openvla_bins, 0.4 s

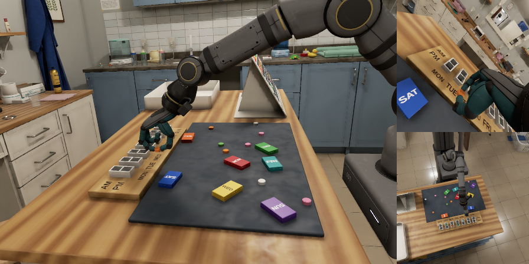R -100 47 708, 7 94 34, -98 0 20, 5, tips 14 25 90, 15 50 92, 6 37 59. Base. Camera 332, -6 -94 -34

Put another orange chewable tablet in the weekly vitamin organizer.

82 144 114 128 123 125 7 128 128 128 128 128 128 128 128 128 128 128 128
